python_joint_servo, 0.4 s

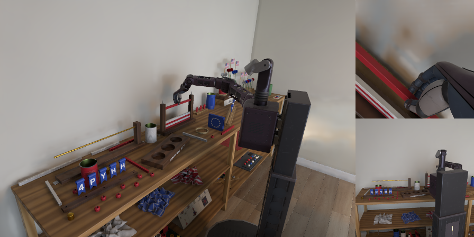R joints 107 48 -106 63 90 -61 28, 636 -330 193, -7 8 -100, 98 -17 -8, 7, tips 12 30 104, 18 50 105, 3 49 105, -10 49 103, -23 46 92. Torso joints 632. Base. Camera -9 1122 701, 37 -85 -37, -91 -41 3
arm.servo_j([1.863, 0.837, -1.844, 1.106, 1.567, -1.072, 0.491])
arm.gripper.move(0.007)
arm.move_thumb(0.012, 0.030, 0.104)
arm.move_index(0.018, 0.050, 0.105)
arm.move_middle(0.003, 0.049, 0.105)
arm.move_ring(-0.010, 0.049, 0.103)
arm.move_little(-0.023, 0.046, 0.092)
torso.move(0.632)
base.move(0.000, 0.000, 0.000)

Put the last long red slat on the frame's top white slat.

arm.servo_j([1.761, 0.858, -1.846, 1.145, 1.513, -0.972, 0.539])
arm.gripper.move(0.000)
arm.move_thumb(0.013, 0.047, 0.097)
arm.move_index(0.017, 0.040, 0.102)
arm.move_middle(0.003, 0.045, 0.103)
arm.move_ring(-0.010, 0.046, 0.102)
